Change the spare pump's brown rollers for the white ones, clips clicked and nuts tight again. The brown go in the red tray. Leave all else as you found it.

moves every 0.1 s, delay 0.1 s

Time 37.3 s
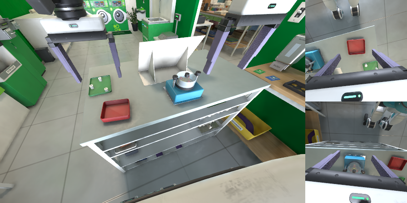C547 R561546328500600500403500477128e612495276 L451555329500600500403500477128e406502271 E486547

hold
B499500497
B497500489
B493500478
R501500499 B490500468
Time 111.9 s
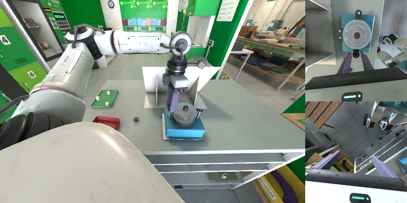C539 R615549220500600500434500575128e593498150 L520582338500600500498500400036e446517343 E548539

L500500500500528500500
L500500500500510500500
L500500500
hold
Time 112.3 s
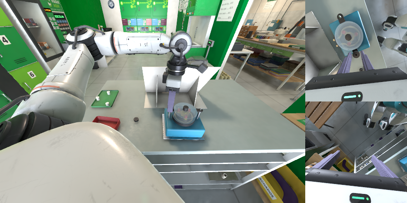C539 R615549220500600500434500575128e593498150 L520582338500600500472500404036e445517344 E548539

L500500500500499500481
L500500500500496500500
L500500500500491500500
L500500500500476500500
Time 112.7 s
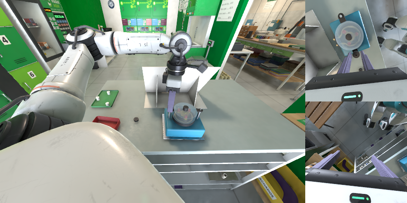C539 R615549220500600500434500575128e593498150 L520582338500600500479500402030e445517344 E548539

L500500500500461500500e500494498
L500500500500455500500
L500500500500454500500
L500499500500453500500
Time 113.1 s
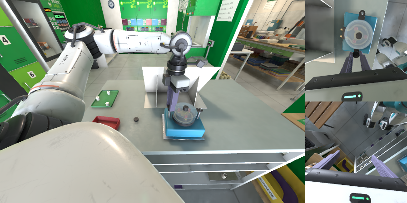C539 R615549220500600500434500575128e593498150 L520582338500600500541500409025e445516343 E548539

L500499500500453500490e499494498
L500499500500453499500
L500499500500456500500
L500500500500473500500
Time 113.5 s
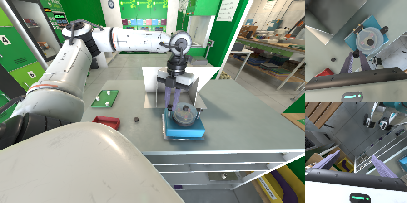C539 R615549220500600500434500575128e594498150 L520582338500600500591500457025e445514342 E548539

L500500500500491500500
L500500500
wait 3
L500499500
L500496500
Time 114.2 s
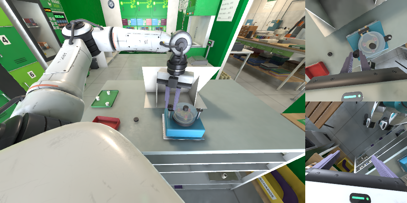C539 R615549220500600500434500575128e593498150 L520582338500600500594500465025e445514342 E548539

L500494500
L500494500
L500496500
hold
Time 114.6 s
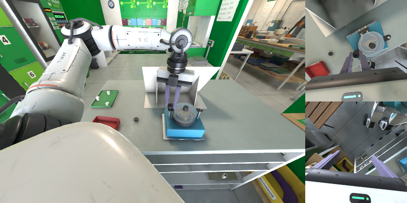C539 R615549220500600500434500575128e593498150 L520579338500600500594500465025e445513342 E548539

hold
L499498500500504500500
L496496501500508500500
L488496503500511500500
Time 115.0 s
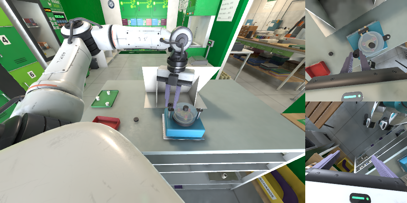C539 R615549220500600500434500575128e593498150 L520579338500600500592500461025e444513342 E548539

L479498505500514500500e479504498
L470503507500516500500
L464510509500517501500
L463520510500516501500
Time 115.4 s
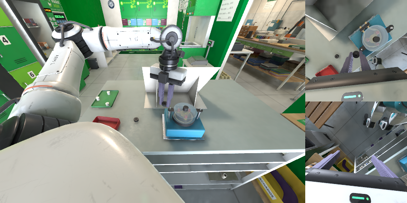C539 R615550220500600500434500575128e594499150 L510579341501600500581500441025e432518341 E548539

L465530509500516501500
L471539507500514501500
L479544505500512500500
L486545504500510500500
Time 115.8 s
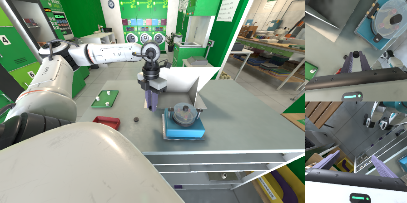C539 R615550220500600500434500575128e594499150 L496594345500600500566500425025e420530338 E548539

L491544503500509500500
L496538501500507500500
L498529500501504499500
L500517500501502499500
